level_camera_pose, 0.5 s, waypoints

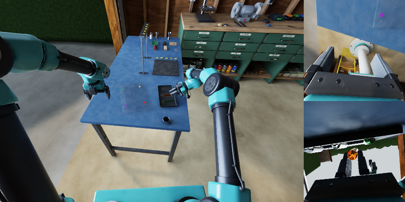R 155 684 709, -86 50 -13, 15 1 -99, 19. L -298 518 514, 0 100 0, 100 0 4, 94. Camera 740, 0 74 68, 100 0 0
R539671427414550487515501401019 L425630378500600500600500504094

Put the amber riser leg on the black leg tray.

R538674427414550487515501401000
